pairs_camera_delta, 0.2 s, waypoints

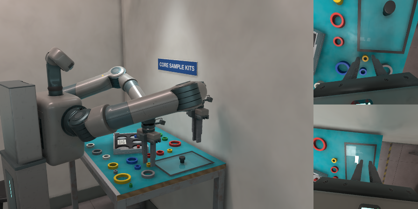R 202 175 1402, 1 97 22, 45 20 -87, 22. L -38 291 1386, 1 97 22, 68 16 -71, 46. Camera 612, -1 -98 -22

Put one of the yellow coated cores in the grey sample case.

R: position x=+0 y=+0 z=+0 | L: position x=+0 y=+0 z=+0 grip=-33
